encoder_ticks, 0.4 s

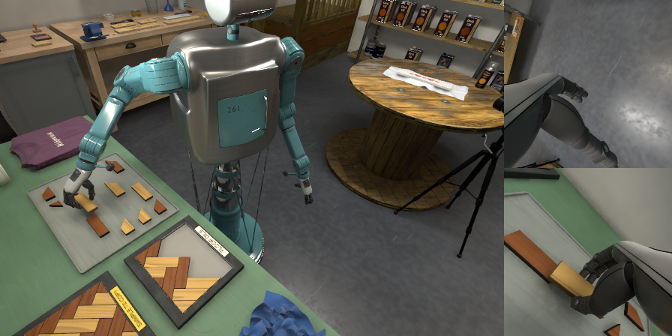R joints -66 6 48 110 26 -33 43, -37 -581 861, 0 0 -100, 31 -95 0, 32, tips 15 22 125, 24 68 126, 7 69 125. L joints -15 14 0 54 0 -20 -1, 152 391 576, -34 24 -91, -94 -1 34, 96, tips 15 12 123, 21 -106 124, 4 -106 125. Torso joints 416. Base. Camera 854 -474 1680, -61 44 -66, 54 84 7
1296,2113,2600,3305,2346,1674,2539,32,15,22,125,24,68,126,7,69,125,1879,2207,2048,2667,2054,1825,2042,96,15,12,123,21,-106,124,4,-106,125,416,0,0,2048

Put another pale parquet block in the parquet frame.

1361,2094,2535,3456,2236,1564,2517,17,16,28,124,24,64,125,7,67,125,1879,2207,2048,2668,2054,1825,2042,96,15,12,123,21,-106,124,4,-106,125,416,0,0,2048
